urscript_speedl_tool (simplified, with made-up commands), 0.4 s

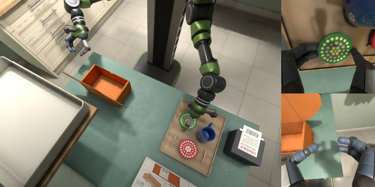R -374 602 505, -36 70 -61, -86 0 50, 45, tips 0 -32 129, 12 31 131, -12 30 130. L 216 741 181, -8 99 -13, -49 -15 -86, 83, tips 0 70 146, 12 -30 131, -12 -30 130. Base. Camera 753, -5 91 40, 100 5 0

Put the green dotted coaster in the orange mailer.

right: speedl(in_tool([0.000, 0.000, 0.000, 0.00, 0.00, 0.00]), a=5)
right: rq_move(163)
right: set_thumb([0.000, 0.000, 0.000])
right: set_index([0.000, 0.000, 0.000])
right: set_middle([0.000, 0.000, 0.000])
left: speedl(in_tool([0.000, 0.003, -0.017, 0.24, 0.00, 0.00]), a=5)
left: rq_move(118)
left: set_thumb([0.000, 0.000, 0.000])
left: set_index([0.000, 0.000, 0.000])
left: set_middle([0.000, 0.000, 0.000])
set_base([0.000, 0.000, 0.000])
